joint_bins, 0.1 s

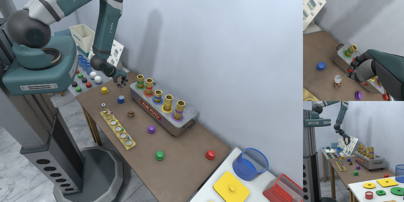R joints -31 59 144 -60 0, 325 175 247, 0 0 -100, 86 52 0, 2, tips 15 38 124, 24 58 126, 6 52 124. Torso joints 931. Camera 330 -589 900, 17 68 -72, 98 -18 6

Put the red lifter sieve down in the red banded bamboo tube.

132 114 125 146 128 0 128 128 128 128 128 128 128 128 128 128
